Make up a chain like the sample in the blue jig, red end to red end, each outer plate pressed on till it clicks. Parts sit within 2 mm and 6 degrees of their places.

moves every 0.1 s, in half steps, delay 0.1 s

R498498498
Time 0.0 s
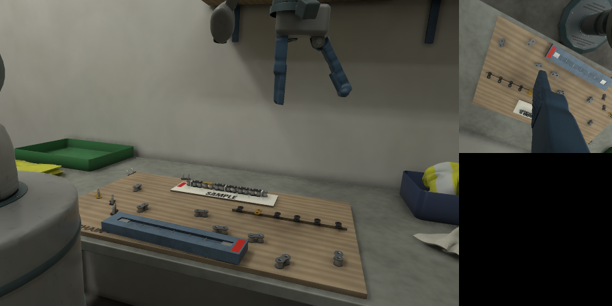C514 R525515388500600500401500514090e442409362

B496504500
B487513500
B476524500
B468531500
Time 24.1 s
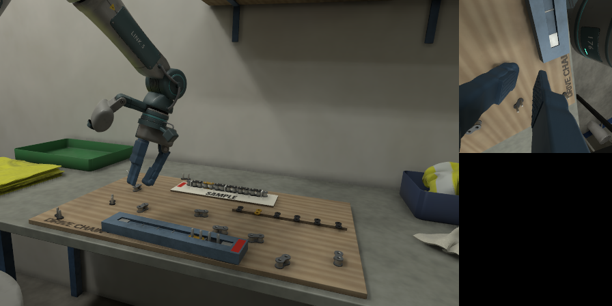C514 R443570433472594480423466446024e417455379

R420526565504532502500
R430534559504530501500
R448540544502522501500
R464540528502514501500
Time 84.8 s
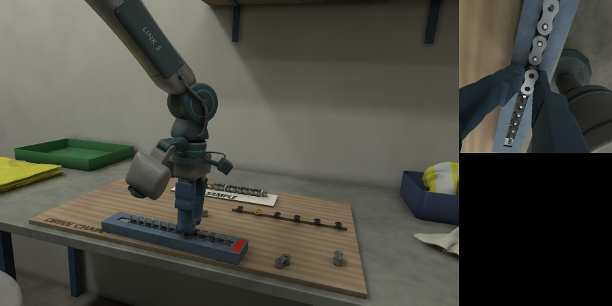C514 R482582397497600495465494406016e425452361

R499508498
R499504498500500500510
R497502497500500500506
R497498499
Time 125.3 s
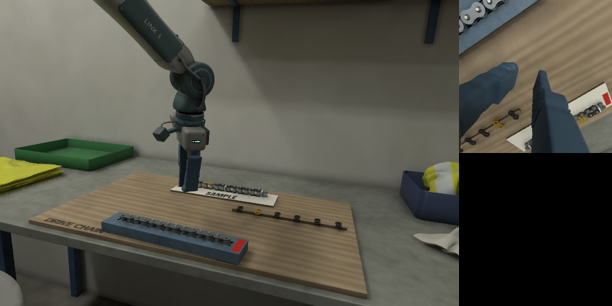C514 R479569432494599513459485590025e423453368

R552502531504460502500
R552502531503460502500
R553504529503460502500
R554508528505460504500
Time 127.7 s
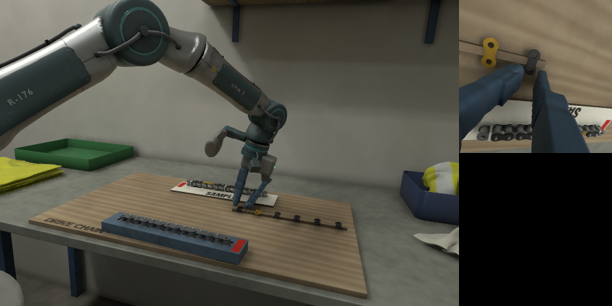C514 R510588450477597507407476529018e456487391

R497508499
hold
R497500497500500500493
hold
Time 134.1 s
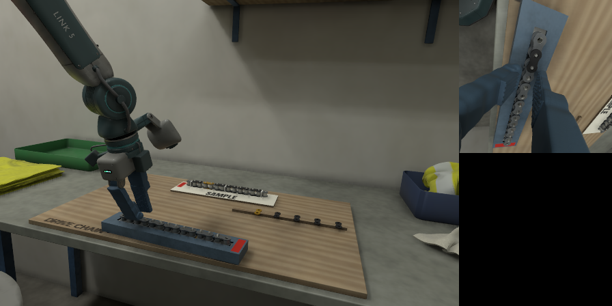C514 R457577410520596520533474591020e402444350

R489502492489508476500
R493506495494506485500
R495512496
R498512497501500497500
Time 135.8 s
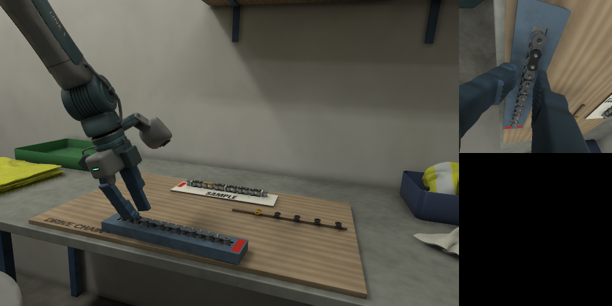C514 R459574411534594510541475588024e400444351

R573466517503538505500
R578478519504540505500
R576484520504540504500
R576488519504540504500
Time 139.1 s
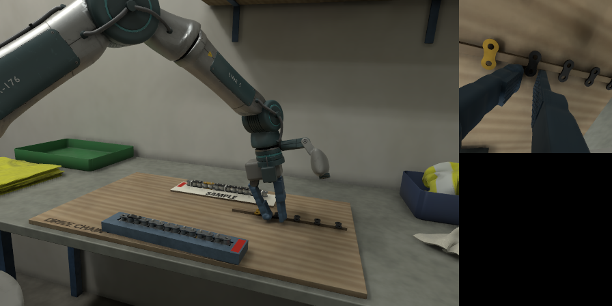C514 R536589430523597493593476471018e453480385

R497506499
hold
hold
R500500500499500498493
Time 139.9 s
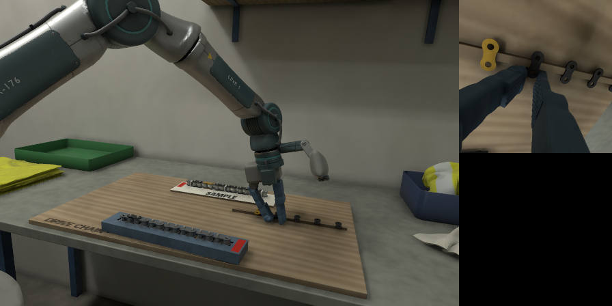C514 R536590430523597492593476472014e454480385

R498498501500500500496
hold
hold
R498486501
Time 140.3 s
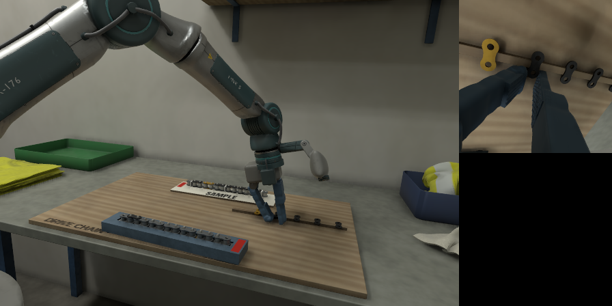C514 R536590430523597492593476472014e454480385

R497472499502500499500
R487448495502494499500
R471434488500486500500
R455434484500474500500
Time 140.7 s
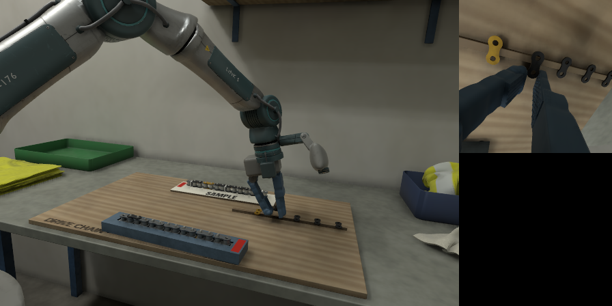C514 R535584429524597493593476474014e452477384

R442448481500466500500
R437460478500462500500
R437468478499462502500
R437476478498462502500
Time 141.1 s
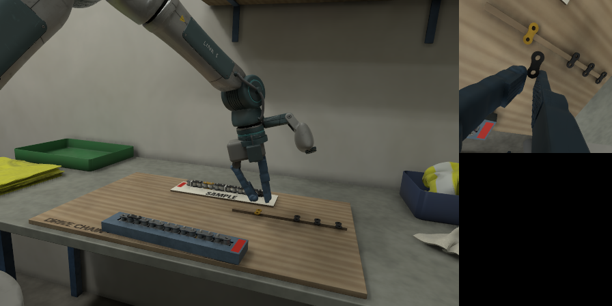C514 R522574425525597500597475500014e439463375

R438480478500462502500
R435484478500462500500
R437484478500462500500
R436488479500462502500
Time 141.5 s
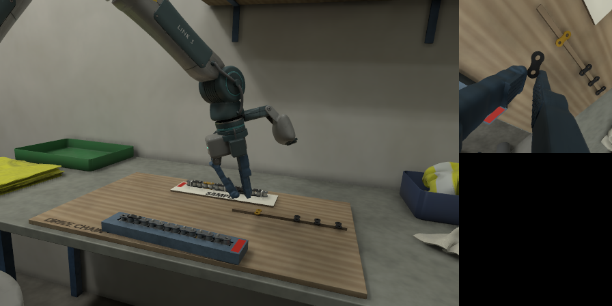C514 R511571422525597505594475523014e432457370

R437490479500462502500
R435494478500462502500
R435494479500462500500
R435496479500462500500
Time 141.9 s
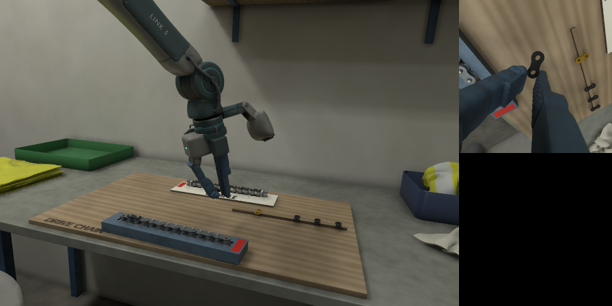C514 R499569418522597511585475547014e424452364

R437498479500462500500
R437500478501462503500
R436502477501462503500
R437506477500462500500
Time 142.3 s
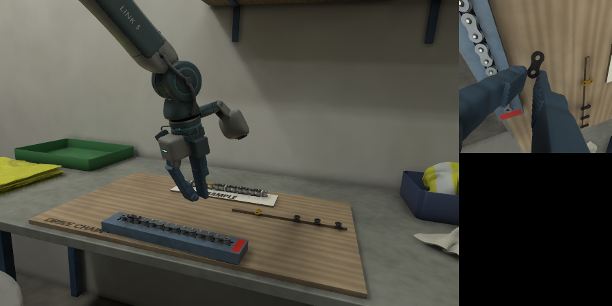C514 R486570414518597517569475568014e416448358

R436508479500460500500
R436512479499460501500
R439516479500462503500
R446526481501468502500
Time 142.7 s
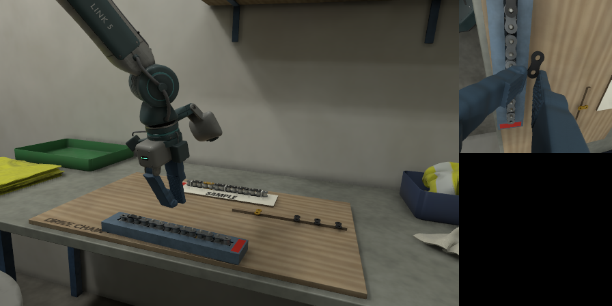C514 R474572410514597521548475584014e410446353

R456534484500474500500
R474532492500486500500
R489524497
R496512497
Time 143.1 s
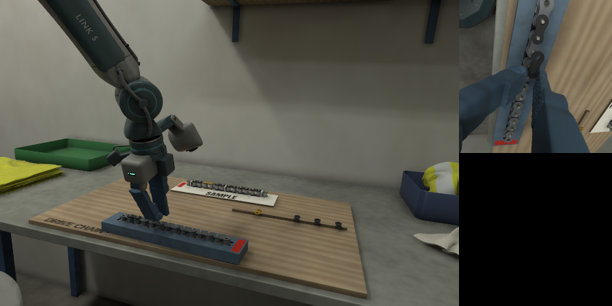C514 R467578408510597523535475590014e409445352

hold
hold
hold
R499498498500498500500
hold
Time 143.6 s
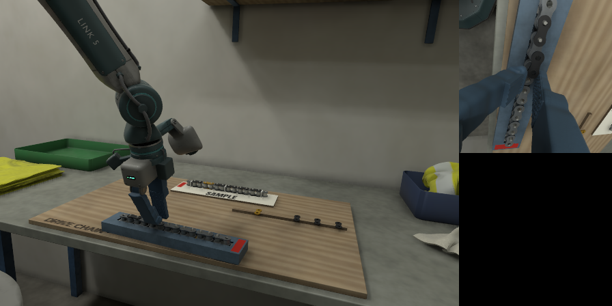C514 R467580407510597523535475590014e410446353

hold
R497496499
R498500501
R498504501504498500500
R498510501505498502500
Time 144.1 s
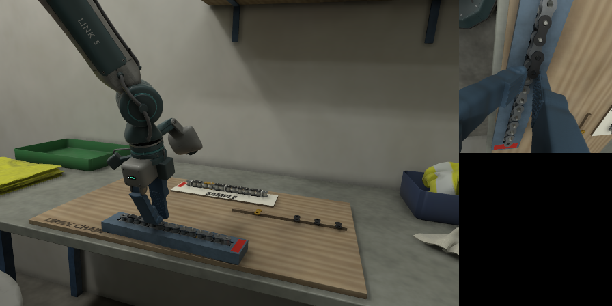C514 R467580407510597523534475591014e410446353

R497508499
R499506498
R499504498
R499502498500500500510
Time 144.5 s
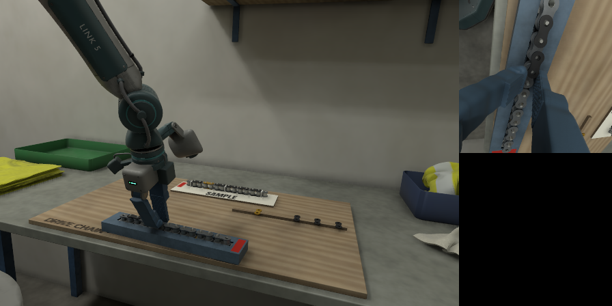C514 R467582408509596525533474590014e412446354

R497500499500500500507
hold
hold
R499496498
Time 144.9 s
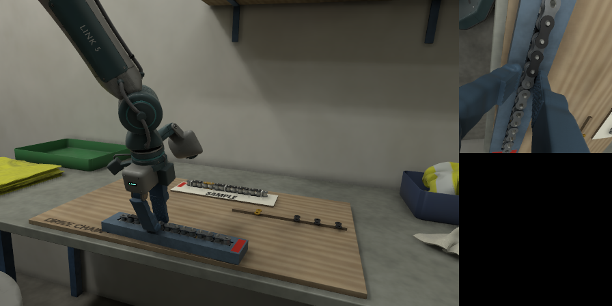C514 R467582408508597525533474591021e413446355

R499490498
R499488498
hold
R497496499
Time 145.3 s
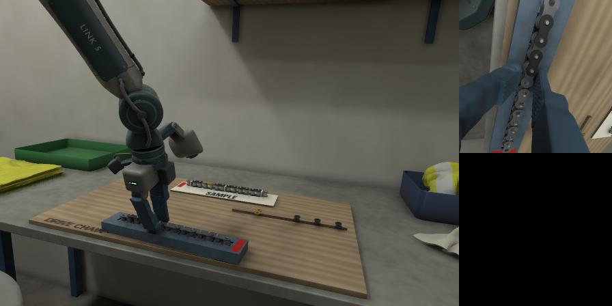C514 R467581408509596525533474590021e412446354

hold
hold
R499490498499500498500
R498482496497502495500
R495476494492506484500
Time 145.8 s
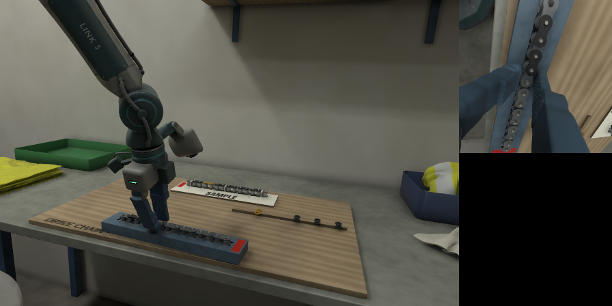C514 R467581408509597525533474591021e411446354

R489476492489508474500
R487484493487508471500
R486494491488508473500
R489502492490506478500
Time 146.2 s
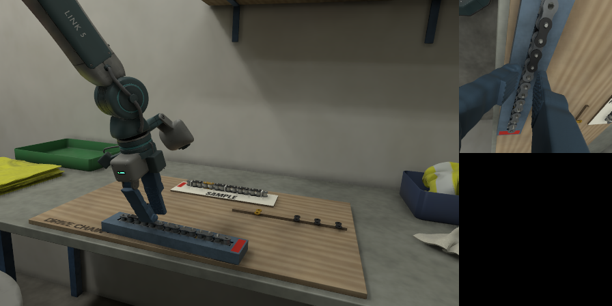C514 R465577407524596518534475591021e404444351

R493506495497504486500
R497510495499502494500
R498512497
R499510498
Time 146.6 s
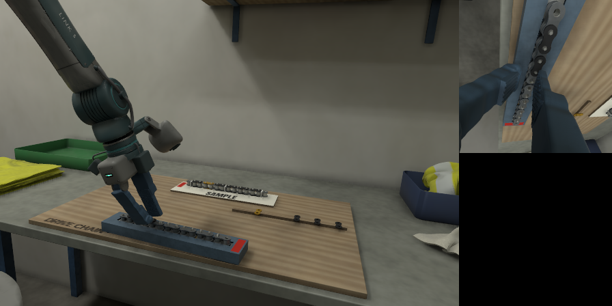C514 R464578406534593513533475591021e402444352

R499510498
R499512498
R499514498
R499514498
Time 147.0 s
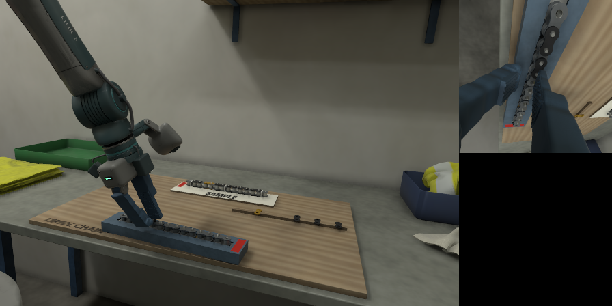C514 R464580406534593513533475591021e403444353

hold
hold
hold
R499502498
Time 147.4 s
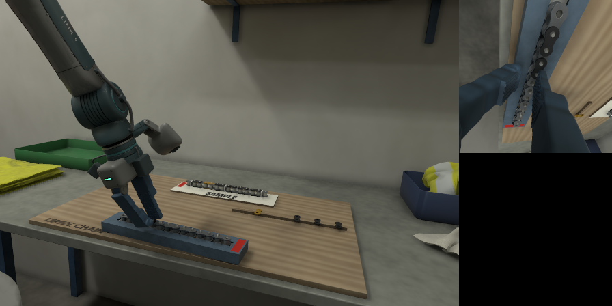C514 R464580406535593513533475591021e403445353

R503488501498502501500
R519468505499510503500
R537452508502520503504
R555454512502528503500
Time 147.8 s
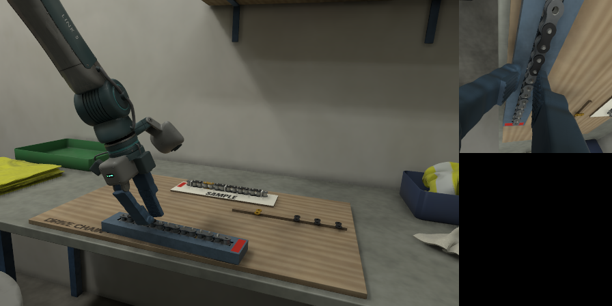C514 R465577406534593512536475590021e403444352

R566466515503534505500
R573478516504538505500
R574482518504538505500
R574486517504538504500
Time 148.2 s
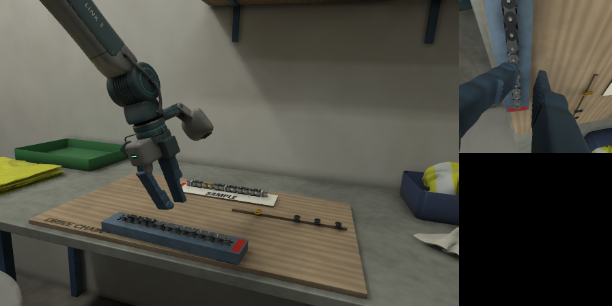C514 R480570410532595506559475577025e409446357

R573488517505538504500
R573492516506538502500
R573492517506536502500
R572494519506536501500
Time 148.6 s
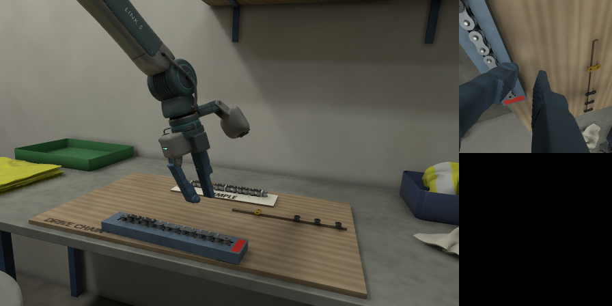C514 R493569413530596501576476561025e417449362

R572496518506536501500
R573500518506538500500
R573500517506538502500
R572502516506538502500
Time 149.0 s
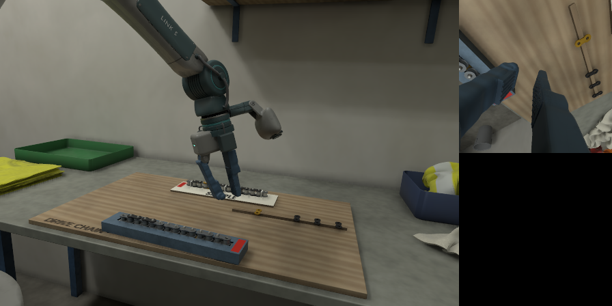C514 R508569417527596497589476538025e428455368

R572504517508536500500
R572506518508536499500
R573508517506536498500
R572512518506538498500
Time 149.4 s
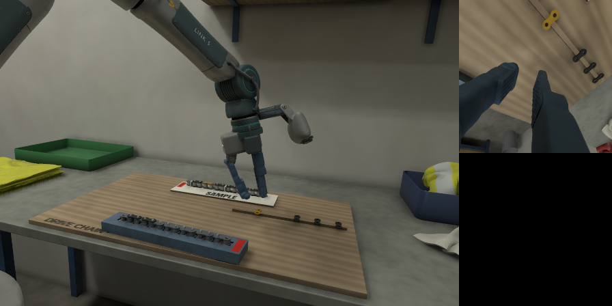C514 R523570421525597495596476512025e439462374

R571518518508538498500
R573524517508536497500
R568532515508534498500
R553538513506528498500
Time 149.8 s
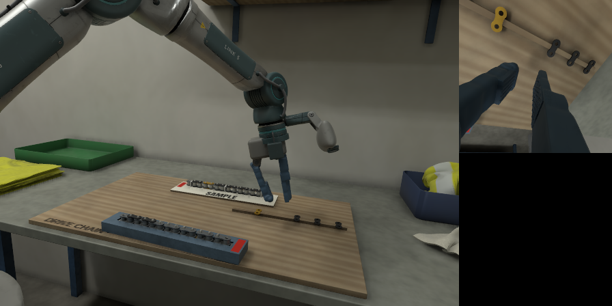C514 R539574424523597493596476485025e451473379

R536540507503520497500
R519534504
R506524500501502497500
R499510498
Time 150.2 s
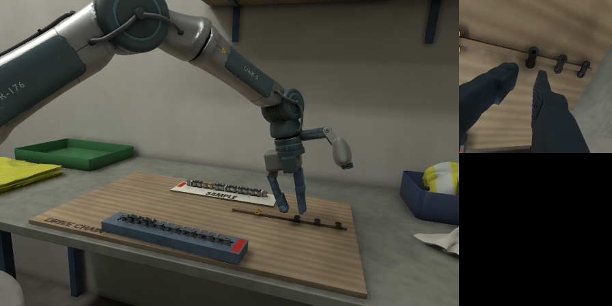C514 R547583426522597492592476470025e458483383

hold
hold
hold
R501504497500498500494
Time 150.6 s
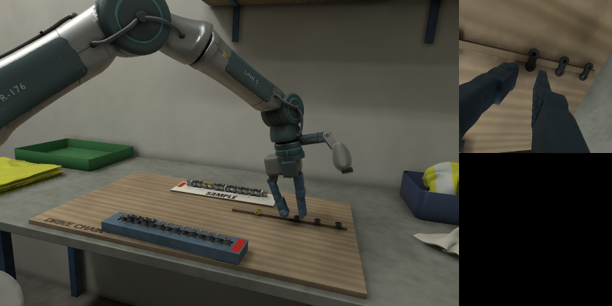C514 R547584426523597492592476470025e458483383

R503512497
R503518497
R499518498
R497516499
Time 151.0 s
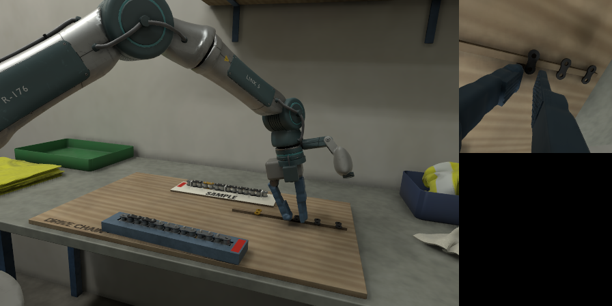C514 R548587426523597492593476471019e459485383

R497512497
R499508498
R499508498
R500506500500500500493
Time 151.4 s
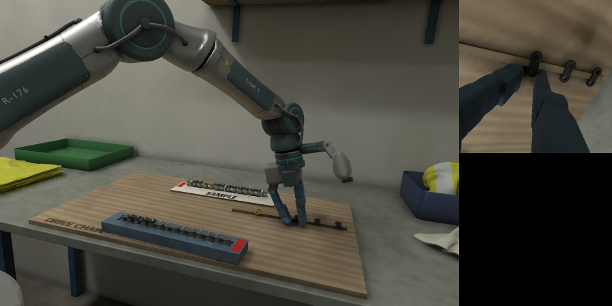C514 R548590426523597492593476471018e460486384

hold
hold
R500500500501500497496
hold
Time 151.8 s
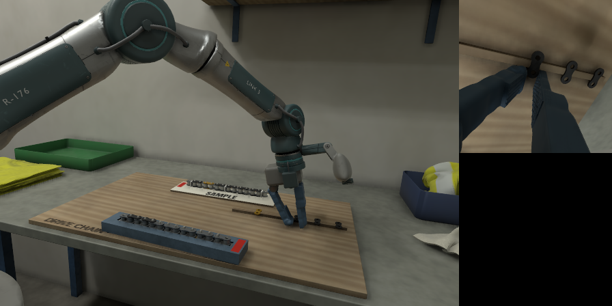C514 R548590426523597492593476471014e460486384

hold
hold
hold
R498486501
R497472499500500500500
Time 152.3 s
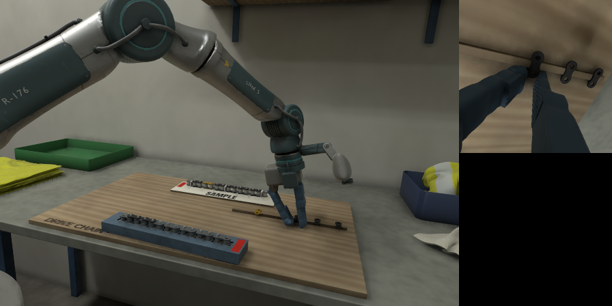C514 R548590426523597493593475472014e460486384

R485448495500494500500
R472434490500486500500
R453432485500474500500
R442446481500466500500
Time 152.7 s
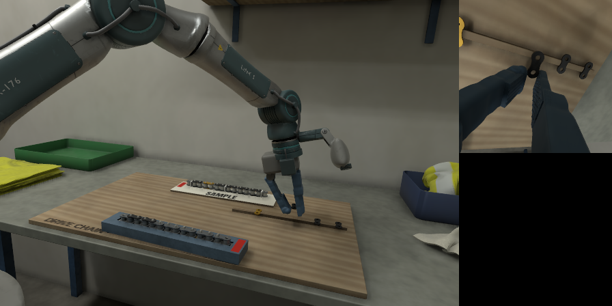C514 R545581425524597494594475478014e456480381

R435460478500462500500
R433468479500462502500
R433476479498462502500
R434480479498462502500
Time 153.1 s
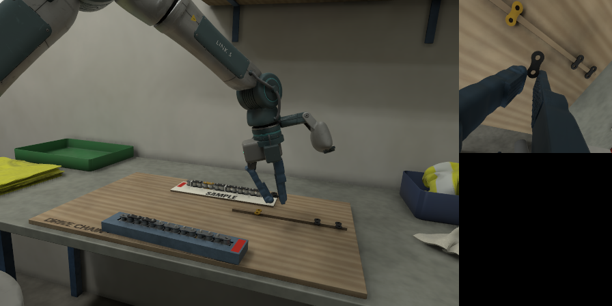C514 R532573421525597501597475503014e446467375

R433484478500462502500
R433484478500462500500
R434488477500462500500
R433490478500460502500
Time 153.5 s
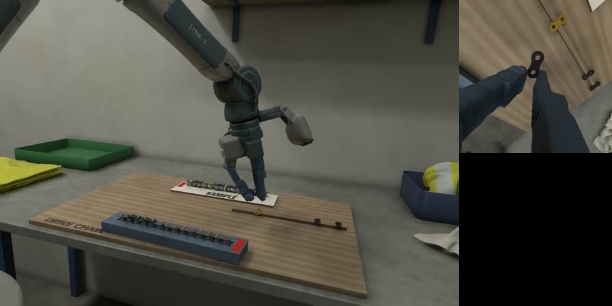C514 R519570417524597507592475529014e436459368

R433492480501460502500
R433494479501462503500
R434496477500462500500
R434498479500462500500
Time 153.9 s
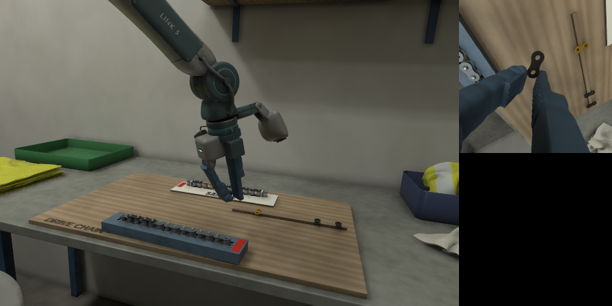C514 R506569413521597513581475553014e427453362

R433500480500462500500
R432502479501462503500
R434506478500462503500
R435508478500462503500
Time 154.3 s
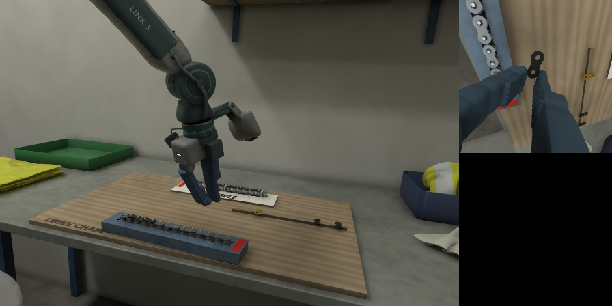C514 R493570409517597519564475573014e419449357

R434512479500460500500
R435516480500462500500
R444526482500468500500
R455534486499474503500
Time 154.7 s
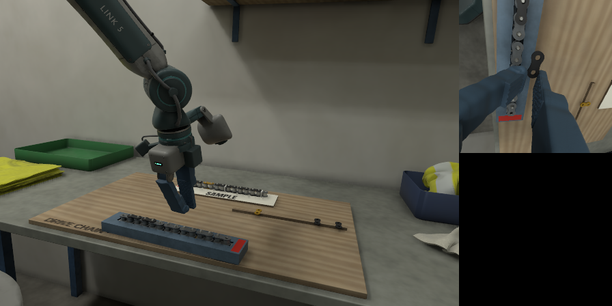C514 R480573405512597522542475587014e413446353

R474532492501484502500
R488526495
R496512497500500500500
hold
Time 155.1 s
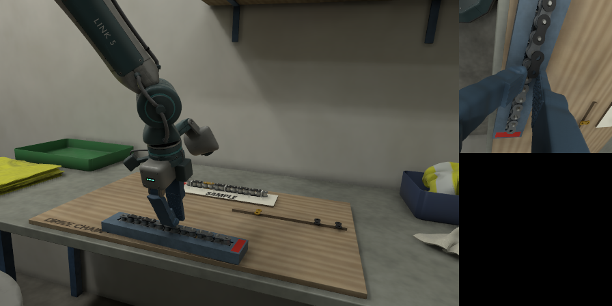C514 R476580404509597523534475591014e415447354

hold
hold
hold
R497504499504500500500
R498508501507498501500
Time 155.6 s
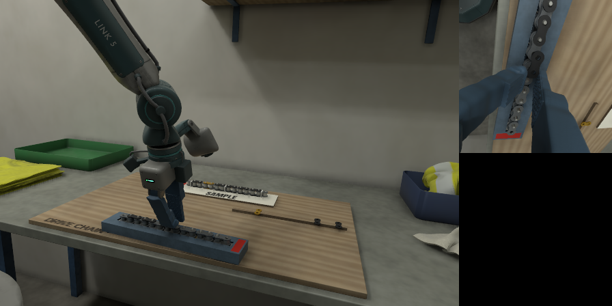C514 R476580404509597523534475591014e415447354

R500510500507498501500
R499508498
R498506496
R497504499500500500510
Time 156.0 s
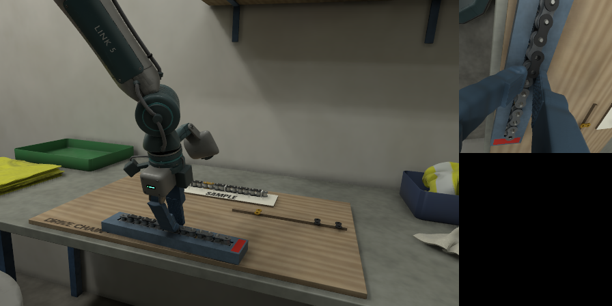C514 R476582404508596527534472590014e417447354

R497500499500500500507
hold
hold
R499496498
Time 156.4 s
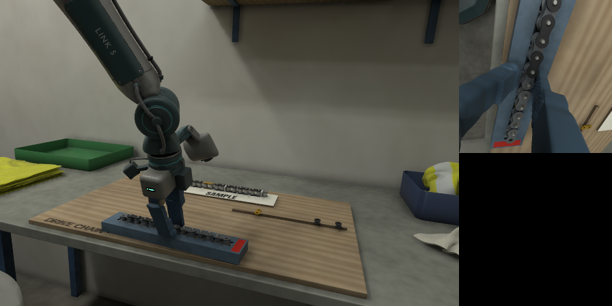C514 R476583404508596527533472590023e417448354

R499494498
R500490500
hold
R497494499
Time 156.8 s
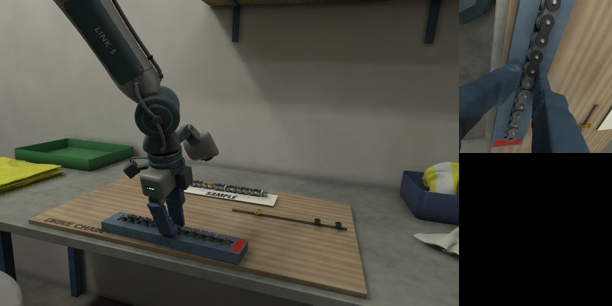C514 R476582404508596527534472590021e417447354

hold
hold
R499490498498502496500
R498480496496502493500
R493476495492504484500
